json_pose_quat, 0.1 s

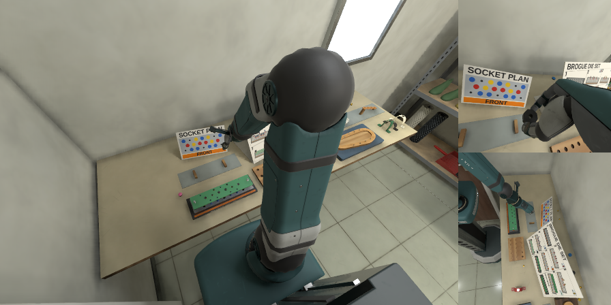R 499 -44 1008, 11 32 -94, 80 -59 -11, 13, tips 14 28 124, 15 67 125, 6 45 62. Base. Head -23 52. Camera 8 144 1621, 57 -24 -79, -38 -92 0
{"arm": {"position": [0.499, -0.044, 1.008], "rotation": [0.122, -0.883, -0.437, -0.122], "gripper": 0.013, "thumb": [0.014, 0.028, 0.124], "index": [0.015, 0.067, 0.125], "middle": [0.006, 0.045, 0.062]}, "base": [0.000, 0.000, 0.000], "head": [-0.395, 0.907]}

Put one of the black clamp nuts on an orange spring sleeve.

{"arm": {"position": [0.500, -0.044, 1.008], "rotation": [0.121, -0.883, -0.437, -0.121], "gripper": 0.000, "thumb": [0.015, 0.038, 0.122], "index": [0.017, 0.057, 0.122]}, "base": [-0.053, 0.000, -0.012], "head": [-0.393, 0.908]}
